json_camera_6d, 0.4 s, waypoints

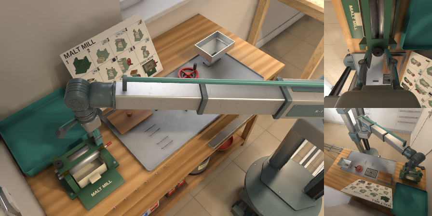R -234 100 934, 1 61 80, -68 -58 45, 34. Base. Camera 970, -1 -61 -79
{"arm": {"position": [-0.234, 0.100, 0.934], "rotation": [-0.734, 0.545, -0.404, -0.679, -0.579, 0.452], "gripper": 0.034}, "base": [0.000, 0.000, 0.000]}

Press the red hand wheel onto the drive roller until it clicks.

{"arm": {"position": [-0.183, 0.046, 0.967], "rotation": [-0.316, 0.817, -0.482, -0.949, -0.262, 0.178], "gripper": 0.034}, "base": [0.000, 0.000, 0.000]}
